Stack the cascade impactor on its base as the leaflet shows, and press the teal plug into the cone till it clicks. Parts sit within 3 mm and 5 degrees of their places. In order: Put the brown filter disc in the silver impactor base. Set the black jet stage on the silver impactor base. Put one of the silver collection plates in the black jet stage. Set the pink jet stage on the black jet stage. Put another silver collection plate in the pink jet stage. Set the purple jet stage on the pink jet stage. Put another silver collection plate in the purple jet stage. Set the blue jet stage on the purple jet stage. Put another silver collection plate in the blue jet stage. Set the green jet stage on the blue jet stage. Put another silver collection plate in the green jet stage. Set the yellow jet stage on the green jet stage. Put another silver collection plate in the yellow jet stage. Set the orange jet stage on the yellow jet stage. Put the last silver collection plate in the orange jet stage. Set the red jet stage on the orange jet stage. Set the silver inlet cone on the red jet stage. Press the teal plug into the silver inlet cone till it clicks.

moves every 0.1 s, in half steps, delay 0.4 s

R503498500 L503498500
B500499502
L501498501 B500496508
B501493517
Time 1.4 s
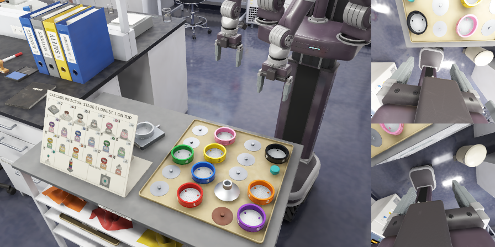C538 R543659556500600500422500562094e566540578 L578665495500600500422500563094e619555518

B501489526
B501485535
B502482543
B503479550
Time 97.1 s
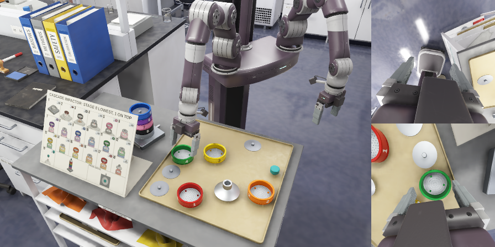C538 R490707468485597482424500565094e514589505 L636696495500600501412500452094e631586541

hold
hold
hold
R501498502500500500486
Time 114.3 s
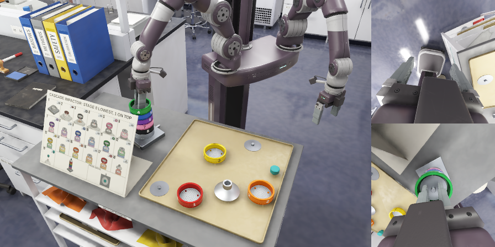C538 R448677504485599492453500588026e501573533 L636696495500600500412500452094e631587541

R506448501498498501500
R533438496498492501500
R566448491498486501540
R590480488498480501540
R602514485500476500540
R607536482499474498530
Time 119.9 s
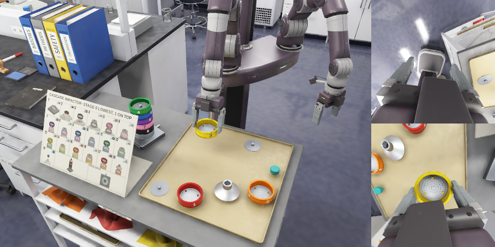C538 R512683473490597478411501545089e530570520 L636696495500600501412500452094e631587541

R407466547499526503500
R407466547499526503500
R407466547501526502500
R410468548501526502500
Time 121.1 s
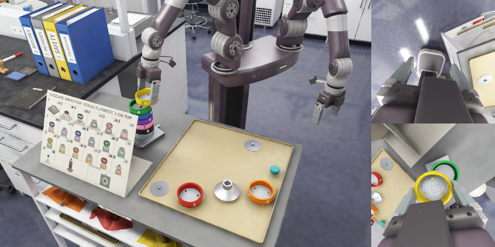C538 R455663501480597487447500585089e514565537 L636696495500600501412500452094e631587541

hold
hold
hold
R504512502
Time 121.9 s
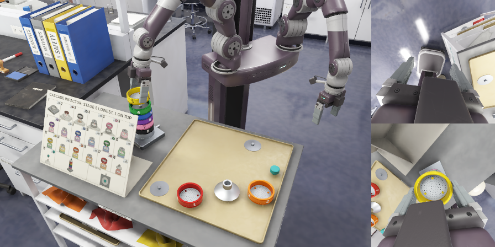C538 R447665504479597489453500588089e509567537 L636696495500600501412500452094e631587541

R502502503500500500514
R501500502500500500500
hold
hold
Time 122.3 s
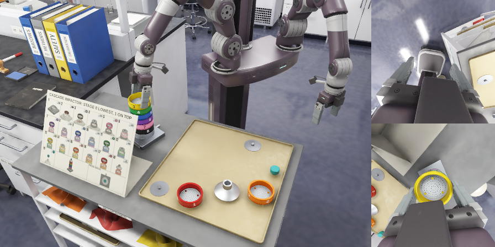C538 R448671504479597489453500588089e506570535 L636696495500600501412500452094e631587541

hold
hold
R502476503
R501450502
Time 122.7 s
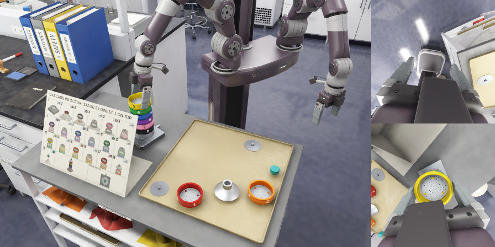C538 R448672504479597489453500588094e506570535 L636696495500600501412500452094e631587541

R504424500
R516416495500502500460
R545440478500504500460
R573476463500504500460
R587510454499504498472
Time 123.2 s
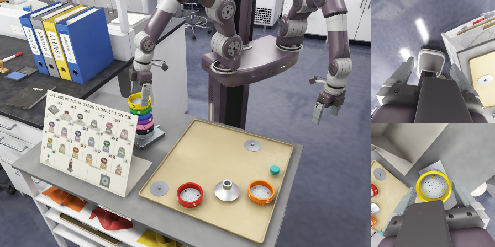C538 R448667504478597489453500588094e508568537 L636696495500600501412500452094e631587541

R587530454499506498500
R584540454499506498500
R583546452499504498500
R577550449499504498500
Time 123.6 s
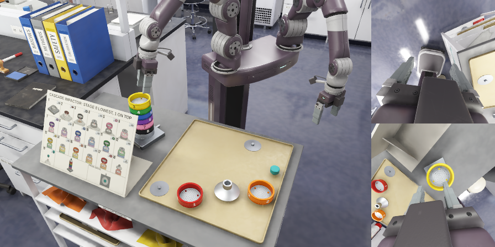C538 R457655500478597489455500589049e518563539 L636696496500600500412500452094e631587541

R571554443499506498500
R558556435499508498500
R545560429499506498500
R526560422498506497500
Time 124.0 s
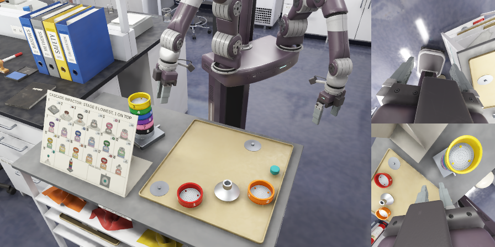C538 R474663489477597490459499591030e523563535 L636696495500600500412500452094e631587541

R510560418496506498500
R489558419497506499500
R473554420497506499500
R458550420497506499500
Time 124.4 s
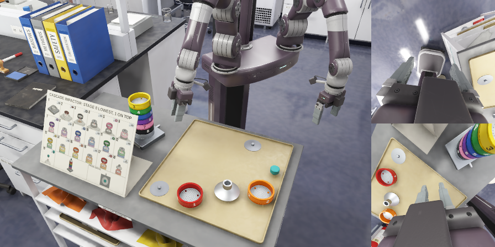C538 R486675475477597493464499593030e523569522 L636696495500600500412500452094e631587541

R451548422498506501500
R449546423497506502500
R449546423497504502500
R449548428498504501500
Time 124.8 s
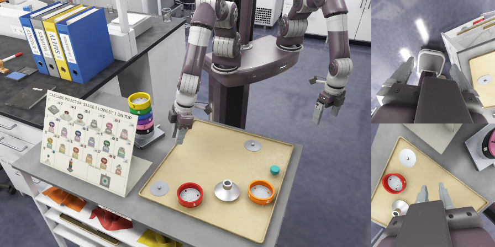C538 R484687458478597493468499595030e518582505 L636696495500600500412500452094e631587541

R455552436498504501500
R469548456497504502500
R483538477
R493520493
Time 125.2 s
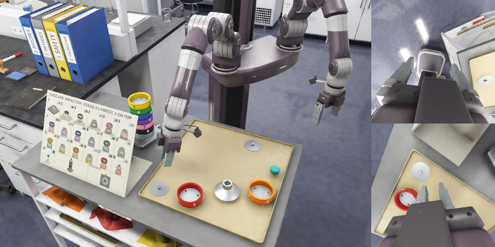C538 R474697441477597494472499596030e511599493 L636696495500600500412500452094e631586541

hold
hold
hold
hold
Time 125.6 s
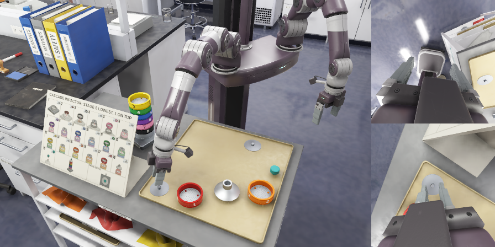C538 R467707430477597495475499597030e507615486 L636696495500600500412500452094e631586541

R503512501
R503528501
R503532501
R501526502
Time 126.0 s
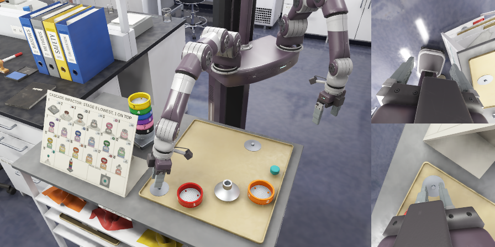C538 R467708430477597494475500597030e507616486 L636696495500600501412500452094e631586541

R501514502
hold
hold
R502496503500500500476
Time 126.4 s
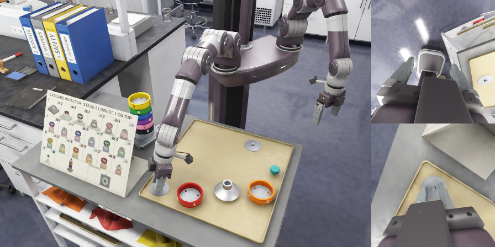C538 R467713429477597494475500597030e506620485 L636696495500600501412500452094e631586541

hold
hold
hold
R499494503
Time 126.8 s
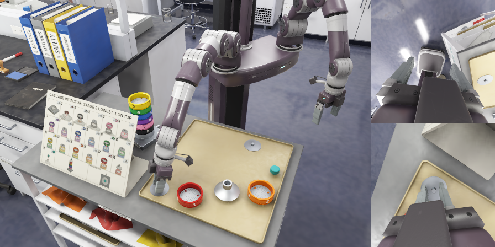C538 R467715429477597494475500597029e506621485 L636696495500600501412500452094e631586541

R499480503
R501462502
R501442502
R501432502
R499452503
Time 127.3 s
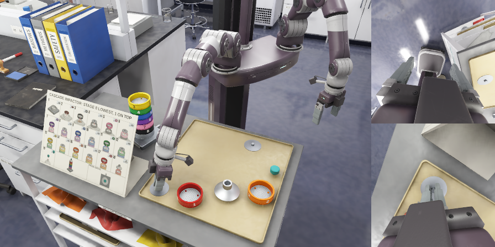C538 R467714430477597494475500597012e506621485 L636696495500600501412500452094e631586541

hold
hold
R501498502
hold
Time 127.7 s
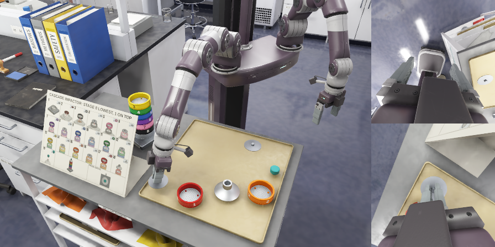C538 R467703429477597494475500597012e507613487 L636696495500600501412500452094e631586541

hold
R502496503
R502496503
R502496503
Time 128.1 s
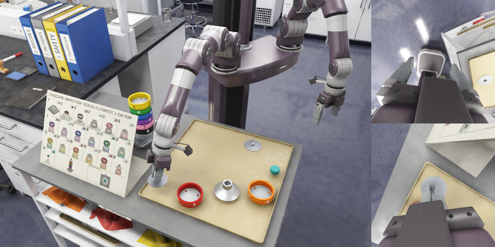C538 R467702429477597494475500597012e507613487 L636696495500600501412500452094e631586541

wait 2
R500474504
R504450510
R515430531500498500500
R527424554500496500500
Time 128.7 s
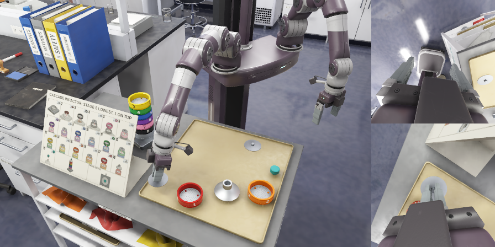C538 R467702429477597494475500597012e507612487 L636696495500600501412500452094e631586541

R537432573500494500500
R542444585502494499500
R542454592503494498500
R537458595503494498500
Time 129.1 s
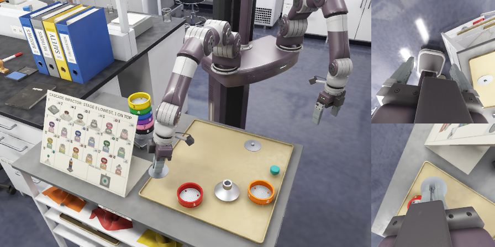C538 R469692433476597493474500596012e509604490 L636696495500600501412500452094e631586541

R529458598502494499500
R523456599502494499500
R508454599502492499500
R491454598502492499500
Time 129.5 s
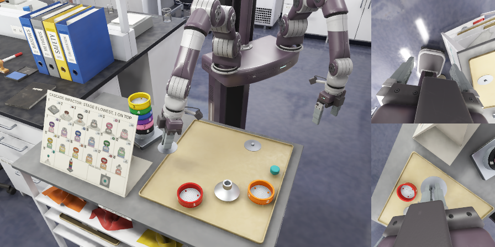C538 R477681451476597492469500595012e515585503 L636696495500600501412500452094e631587541

R472454594502492499500
R456454587502494499500
R440456576502494499500
R428460569503494501500
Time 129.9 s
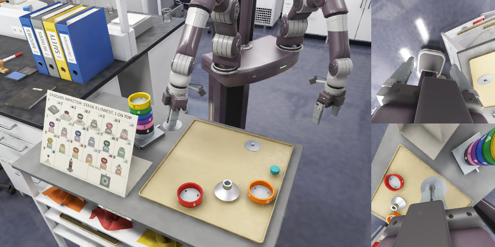C538 R480672471477597490464501593012e520572519 L636696495500600501412500452094e631587541

R419462563503494501500
R415464561501494502500
R417478560501494502500
R424494555501496502500
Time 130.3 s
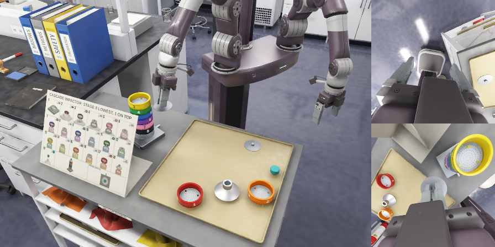C538 R470663489479597489458501591012e521565533 L636696495500600501412500452094e631587541

R448514538501498502500
R474528519501498502500
R493520507
R499506503
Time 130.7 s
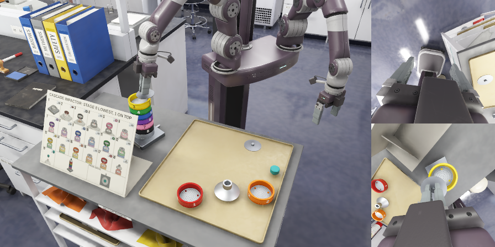C538 R453658501480597488454501589012e516565538 L636696495500600501412500452094e631587541

hold
hold
hold
hold
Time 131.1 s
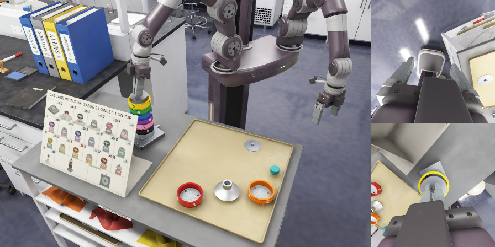C538 R447662504479597489453500588012e510567538 L636696495500600501412500452094e631587541

hold
R501498502
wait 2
R501514502
R501530502
R501536502
R502530503
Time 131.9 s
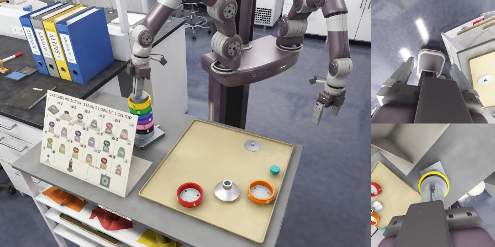C538 R447662504479597489453500588012e510567538 L636696495500600500412500452094e631587541

R502516503
R502504503500500500514
hold
R501498502
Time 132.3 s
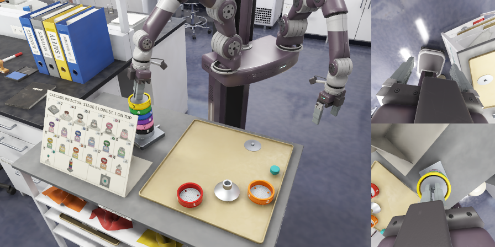C538 R447668504479597489453500588012e507569536 L636696495500600500412500452094e631587541

hold
hold
hold
R501474502
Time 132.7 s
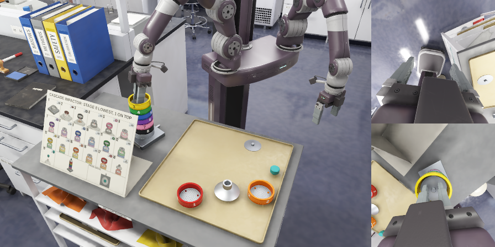C538 R447670504479597489453500588026e506570536 L636696495500600500412500452094e631587541

R503450501
R515432490498496501500
R533432477500492500540
R556464457500484500540
R575502443500480500540
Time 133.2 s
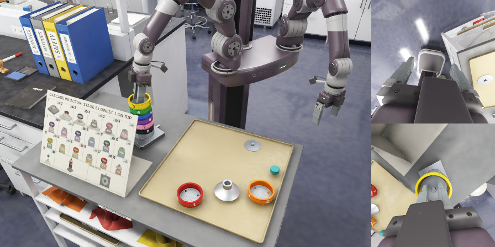C538 R447668504479597489453500588026e507569536 L636696495500600501412500452094e631587541

R585524436500478500532
R585532436499476498500
R586534438499476498500
R586534438499478498500
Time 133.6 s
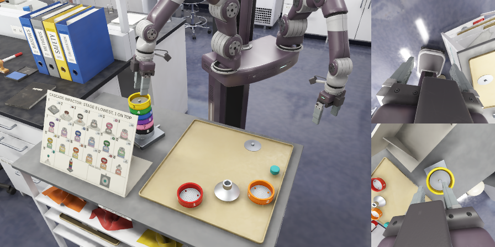C538 R454657499479597487448500585062e515565538 L636696496500600500412500452094e631587541

R586534438499478498500
R586536438498476497500
R586536438498476497500
R585536436499476498500
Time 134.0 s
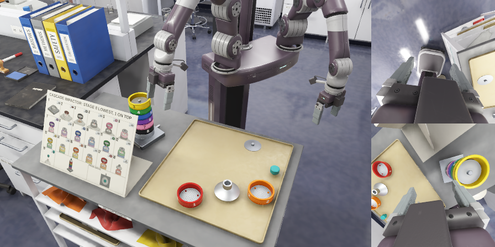C538 R471663485481597485434499575094e520565533 L636696495500600501412500452094e631587541

R585534436497476499500
R586534438499476498500
R587534440499478498500
R586536438498478497500
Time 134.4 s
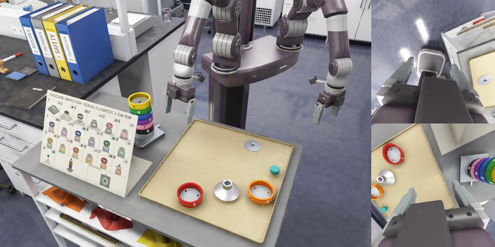C538 R489671471484597482423499564094e524568525 L636696495500600500412500452094e631587541

R586536438496476498500
R585536439497476499500
R585536439499476498500
R586534438499476498500
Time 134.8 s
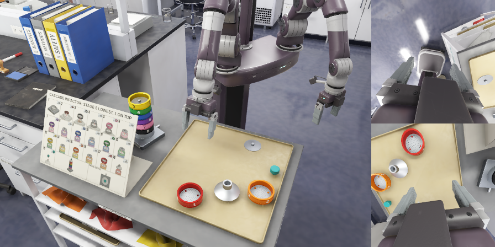C538 R507678457487597480414499550094e529572515 L636696495500600500412500452094e631587541

R586534438499478498500
R585536439499478498500
R585536439497476499500
R585536439497476499500
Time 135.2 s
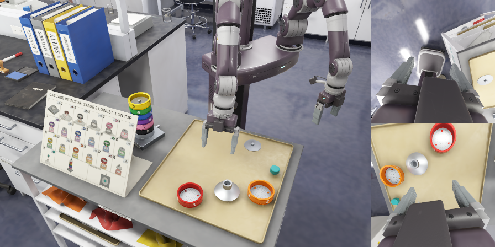C538 R525686444491597478406499535094e535580504 L636696495500600500412500452094e631586541

R581540441498478497500
R574542446498480497500
R553540464497486499500
R531536482497492499500
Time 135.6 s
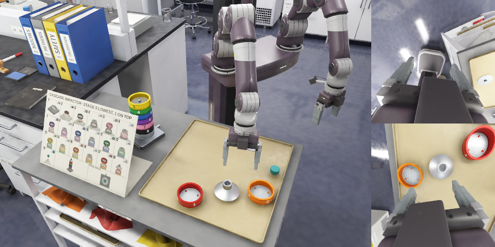C538 R542694430495597477402499519094e544590493 L636696495500600500412500452094e631586541

R513520494
R504506500
hold
hold
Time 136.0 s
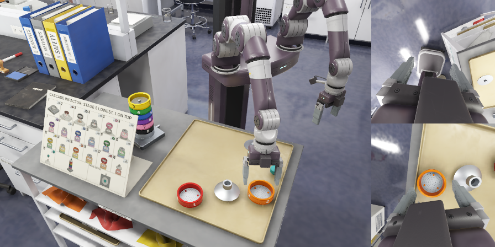C538 R556701419498597477400500506094e551602485 L636696495500600500412500452094e631586541

hold
R496512505
R493526507
R494534506
